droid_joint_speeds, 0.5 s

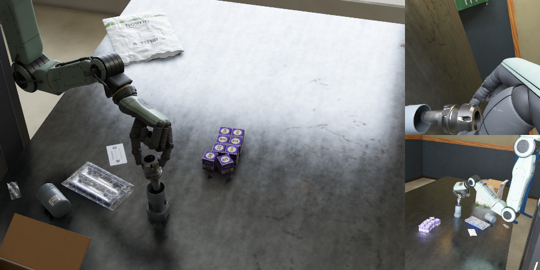R joints 19 -4 125 -14 -66 -31, 533 -227 203, 11 -60 -79, 99 1 14, 26, tips 20 25 149, 20 85 150, 8 54 76, -14 52 67. Torso joints 743. Camera 1046 -1381 1392, -23 71 -66, 96 28 -3

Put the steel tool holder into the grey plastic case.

[-0.01, -0.06, -0.11, -0.03, 0.17, 0.06, 0.90, 0.000, 0.000, 0.000, 0.000, 0.000, 0.000, 0.000, 0.000, 0.000, 0.000, 0.000, 0.000, 0.000]
